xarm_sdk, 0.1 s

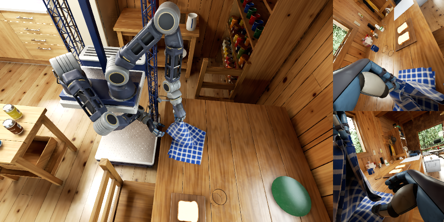R 295 383 121, 4 95 -32, 98 3 20, 50, tips 13 8 104, 18 71 106, 4 71 106, -10 71 102. L 312 468 276, 0 0 -100, -82 -58 0, 0, tips 16 -32 104, 18 -44 106, 4 -42 106, -10 -39 103. Camera 866 434 1116, -59 -3 -81, -9 100 2
right.set_servo_cartesian([295.1, 383.1, 120.8, 147.8, -68.0, 121.9])
right.set_gripper_position(525)
right.move_thumb(12.8, 8.1, 104.5)
right.move_index(17.9, 70.5, 105.5)
right.move_middle(3.5, 70.5, 105.7)
right.move_ring(-10.3, 70.6, 102.3)
left.set_servo_cartesian([312.1, 468.5, 276.5, 179.8, 0.1, -54.9])
left.set_gripper_position(0)
left.move_thumb(15.8, -31.6, 103.9)
left.move_index(18.4, -43.6, 106.0)
left.move_middle(4.2, -41.6, 106.1)
left.move_ring(-10.3, -38.6, 102.6)

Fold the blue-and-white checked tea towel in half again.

right.set_servo_cartesian([294.8, 394.4, 119.9, 129.4, -59.4, 142.6])
right.set_gripper_position(526)
right.move_thumb(12.9, 8.0, 104.5)
right.move_index(17.8, 70.7, 105.5)
right.move_ring(-10.3, 70.4, 102.3)
left.set_servo_cartesian([312.0, 468.4, 276.7, 179.8, 0.1, -54.9])
left.move_thumb(18.9, -71.0, 77.7)
left.move_index(13.7, -15.2, 88.8)
left.move_middle(4.4, -28.1, 97.3)
left.move_ring(-10.2, -39.1, 102.3)
